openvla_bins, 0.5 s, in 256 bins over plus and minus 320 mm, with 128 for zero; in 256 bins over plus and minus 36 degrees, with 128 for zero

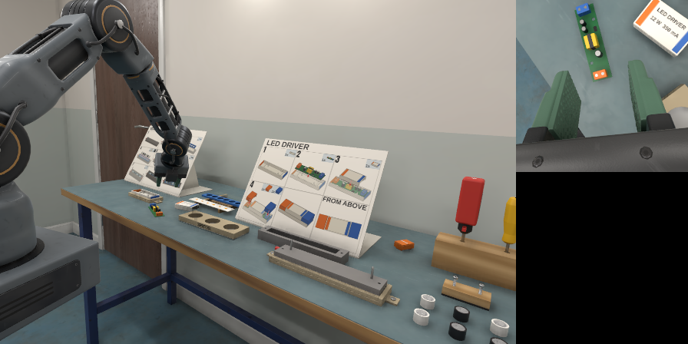R -291 27 997, -35 60 72, 91 6 40, 44. Base. Camera 351, 5 -98 -19

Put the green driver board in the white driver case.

111 138 153 143 106 114 121 128 128 128
